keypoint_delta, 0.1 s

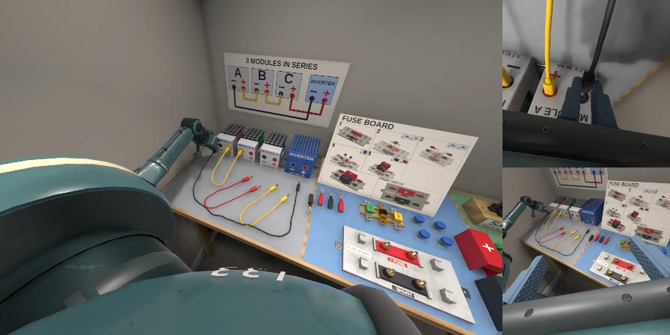R 404 86 -64, -26 40 88, 96 2 28, 110. L -178 493 660, 21 85 48, -92 1 39, 14. Base. Head 34 43. Camera 566, 0 68 73, 100 0 0

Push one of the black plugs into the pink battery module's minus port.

R500500500 L500500502513500494488500505 B500500500
